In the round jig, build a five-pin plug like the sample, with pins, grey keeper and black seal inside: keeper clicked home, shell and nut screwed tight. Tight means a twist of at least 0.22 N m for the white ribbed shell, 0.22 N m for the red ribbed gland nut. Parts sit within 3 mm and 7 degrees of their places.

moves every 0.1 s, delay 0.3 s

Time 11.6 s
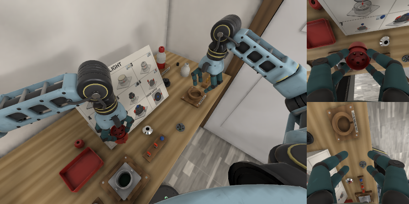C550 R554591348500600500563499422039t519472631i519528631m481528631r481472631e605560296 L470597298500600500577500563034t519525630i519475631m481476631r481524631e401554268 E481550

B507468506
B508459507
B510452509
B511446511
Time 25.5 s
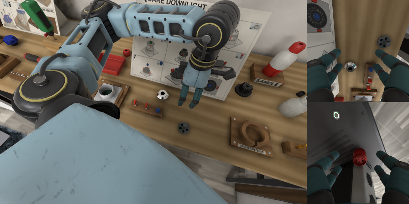C559 R523707206473596492529500404076t519454631i519546631m481546631r481454631e576602170 L530586308500600500473500404070t518543631i519457631m481457631r481543631e464548344 E543560

R475527489
R479530492
R485530494
R488527496
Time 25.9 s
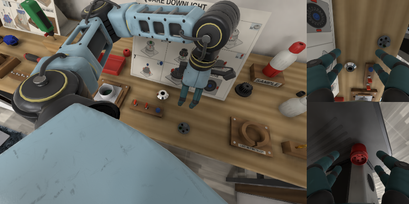C559 R514715202473596492529500404076t519454631i519546631m481546631r481454631e568606172 L530586308500600500473500404070t518543631i519457631m481457631r481543631e464548344 E543560

R492524497
R494521498
R496514499
hold
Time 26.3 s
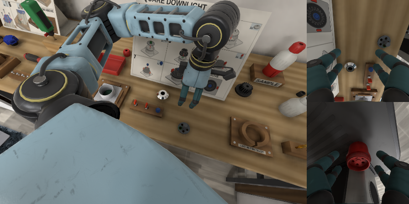C559 R507725199473596492529500404076t519454631i519546631m481546631r481454631e558610177 L530586308500600500473500404070t518543631i519457631m481457631r481543631e465548344 E543560

hold
R500501500
hold
hold
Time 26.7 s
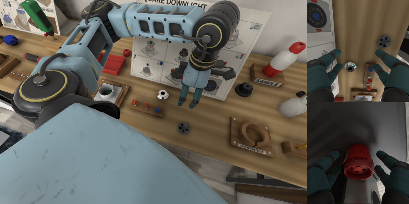C559 R506730199473596492529500404076t519454631i519546631m481546631r481454631e553612181 L530586308500600500473500404070t518543631i519457631m481457631r481543631e465548344 E543560

hold
hold
hold
R500501499
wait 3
R500500500t500506500i500495500m500495500r500506500
Rt500512500i500488500m500489500r500512500
